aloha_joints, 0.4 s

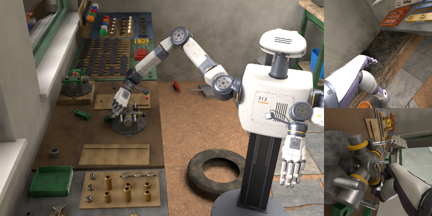R joints 51 136 -108 90 27 36 14, 120 -770 77, 26 -59 -76, 92 40 0, 21, tips 15 23 124, 14 72 125, 7 45 63, -10 43 56, -22 41 51. L joints 102 35 -80 123 70 -97 85, 476 73 220, 0 0 -100, -100 0 0, 96, tips 15 12 123, 21 -106 124, 4 -106 125, -13 -107 122, -28 -104 102. Torso joints 600. Base. Camera 1540 -38 1085, -81 -27 -52, -32 95 1
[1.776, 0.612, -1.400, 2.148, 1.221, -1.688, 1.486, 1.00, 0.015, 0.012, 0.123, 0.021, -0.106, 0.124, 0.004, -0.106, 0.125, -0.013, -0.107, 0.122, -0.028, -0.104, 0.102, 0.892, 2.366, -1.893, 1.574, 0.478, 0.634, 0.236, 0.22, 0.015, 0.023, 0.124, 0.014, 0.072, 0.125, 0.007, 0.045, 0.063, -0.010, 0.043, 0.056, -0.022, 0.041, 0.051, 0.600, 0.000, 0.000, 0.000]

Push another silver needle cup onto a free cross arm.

[1.775, 0.613, -1.400, 2.148, 1.221, -1.687, 1.485, 1.00, 0.015, 0.012, 0.123, 0.021, -0.106, 0.124, 0.004, -0.106, 0.125, -0.013, -0.107, 0.122, -0.028, -0.104, 0.102, 0.911, 2.409, -1.900, 1.641, 0.480, 0.598, 0.204, 0.06, 0.018, 0.062, 0.107, 0.021, 0.032, 0.107, 0.007, 0.045, 0.063, -0.010, 0.044, 0.056, -0.021, 0.041, 0.051, 0.600, 0.000, 0.000, 0.000]
